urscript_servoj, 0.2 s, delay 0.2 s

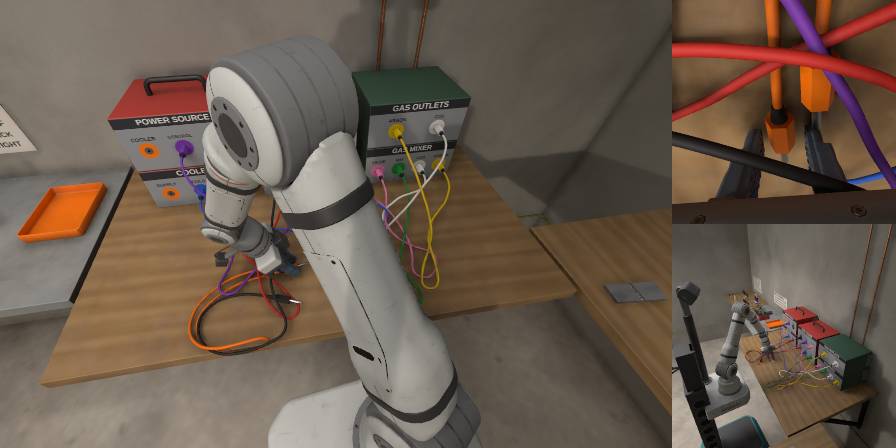R joints -32 26 121 -35 52 143, 448 120 18, 6 -50 -87, 99 11 0, 31. Torso joints 442. Base. Head -15 47. Camera 1 130 624, 66 -17 -73, -25 -97 0
servoj([-0.5507, 0.4598, 2.1192, -0.6138, 0.9012, 2.4871])
rq_move(184)
set_torso([0.442])
set_base([0.000, 0.000, 0.0000])
set_head([-0.2556, 0.8148])

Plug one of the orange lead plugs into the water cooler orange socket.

servoj([-0.5726, 0.4667, 2.1075, -0.5993, 0.9114, 2.4941])
